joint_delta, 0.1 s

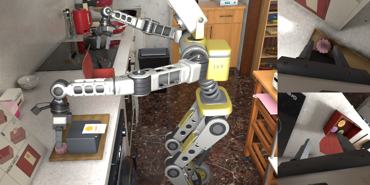R joints 92 38 -63 65 -84 99 -22, 567 -225 174, 13 38 -92, -79 59 13, 76. L joints 95 43 -95 33 -97 82 -168, 590 526 53, 14 21 -97, 38 -91 -14, 57. Torso joints 368. Base. Camera 174 1309 684, 11 -88 -47, -99 -10 -5

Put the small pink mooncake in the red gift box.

L477505501509503479503500 B500500500
